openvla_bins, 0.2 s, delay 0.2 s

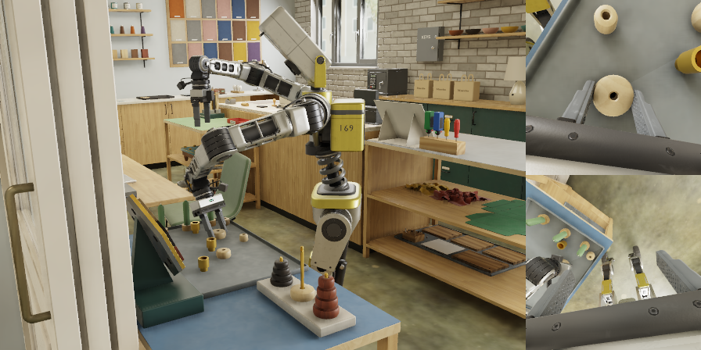R -224 -199 1897, 3 97 23, 19 -23 95, 110. L -150 191 1703, 35 94 -6, -65 19 -73, 50. Base. Camera 1417, -3 -97 -23

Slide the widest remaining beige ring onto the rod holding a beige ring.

128 128 128 128 128 128 255 143 121 98 127 93 121 102 128 128 128
